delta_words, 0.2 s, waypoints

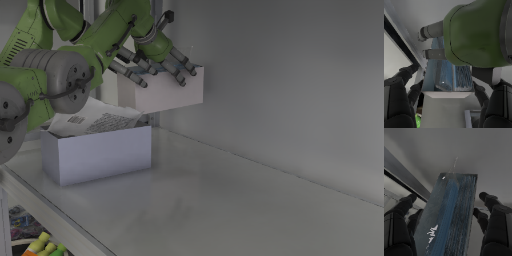R -58 137 1109, 30 59 75, 80 27 -53, 122, tips 18 -69 147, 18 69 146, -18 59 148, -18 -59 149. L -138 142 1050, 64 55 54, 60 10 -80, 116, tips 18 66 146, 18 -66 146, -18 -53 149, -18 54 149. Camera 335, 1 26 97, 100 -4 0

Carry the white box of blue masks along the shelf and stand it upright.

R right 15 down 5 near 20 tipaway 1 cw 1 tipright 1 close 1t500500500i500500500m500491501r500507500 L right 14 down 7 near 17 tipaway 1 cw 2 tipright 1 open 1t500500500i500500500m500508501r500491501
